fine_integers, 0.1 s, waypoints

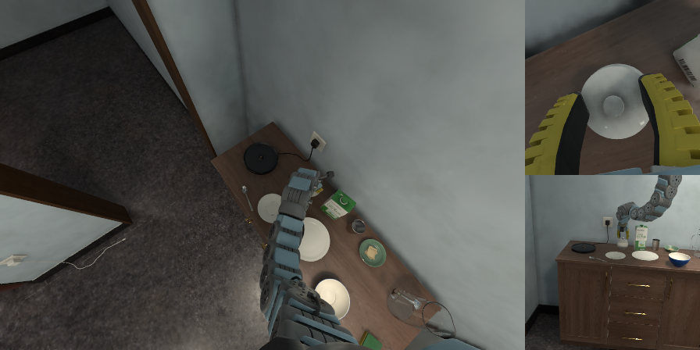R 368 -432 94, -7 -42 -91, -99 14 0, 51. Base. Camera 265 -34 1039, 29 -22 -93, -60 -80 0
36779,-43207,9388,18205,-20999,4005,5083,0,0,0

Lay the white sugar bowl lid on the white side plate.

36719,-43287,9088,18195,-21145,4116,5010,-56,-3,0
